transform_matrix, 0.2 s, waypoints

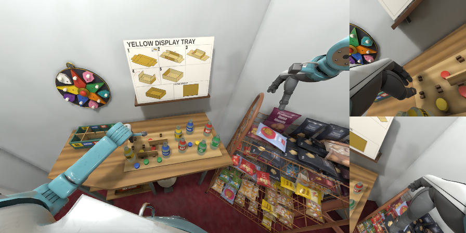R 565 -253 395, 0 0 -100, 100 0 0, 96, tips 15 -12 123, 21 106 124, 4 106 125. L 412 354 114, 5 4 -100, -75 -66 -6, 18, tips 15 -30 125, 21 -63 126, 4 -63 125. Base. Camera 110 22 652, 69 19 -70, 26 -96 0
right matrix: 0.000 1.000 0.000 0.565 1.000 0.000 0.000 -0.253 0.000 0.000 -1.000 0.395; gripper: 0.096; thumb: 0.015 -0.012 0.123; index: 0.021 0.106 0.124; middle: 0.004 0.106 0.125
left matrix: 0.658 -0.751 0.053 0.412 -0.753 -0.657 0.036 0.354 0.008 -0.064 -0.998 0.114; gripper: 0.018; thumb: 0.015 -0.030 0.125; index: 0.021 -0.063 0.126; middle: 0.004 -0.063 0.125
base: 0.000 0.000 0.000

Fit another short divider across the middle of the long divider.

left matrix: 0.530 -0.846 0.057 0.390 -0.848 -0.529 0.031 0.309 0.004 -0.065 -0.998 0.113; gripper: 0.017
